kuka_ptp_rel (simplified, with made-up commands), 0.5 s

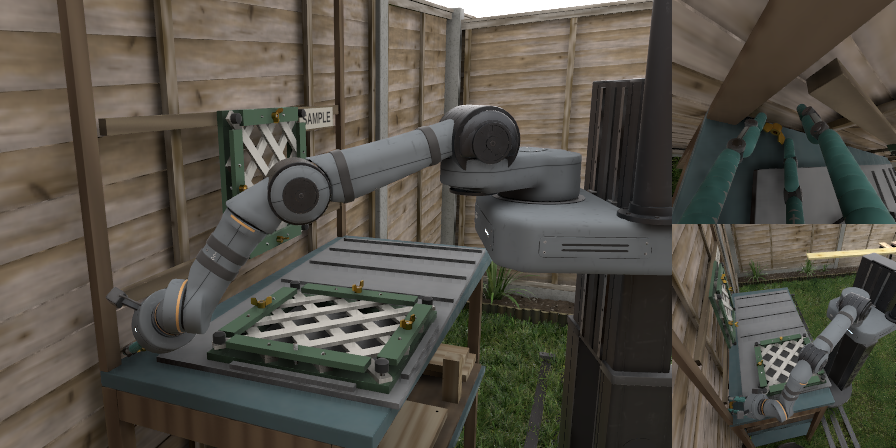R joints -39 22 96 48 106 -63 63, 783 43 30, 59 -65 -47, 33 -34 88, 56. Torso joints 865. Base. Camera 298 1010 476, 11 -97 -22, -99 -11 -1

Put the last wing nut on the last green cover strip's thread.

PTP_REL {A1 0.05, A2 -0.05, A3 0.06, A4 -0.09, A5 0.01, A6 0.01, A7 -0.04}
GRIP(44.3)
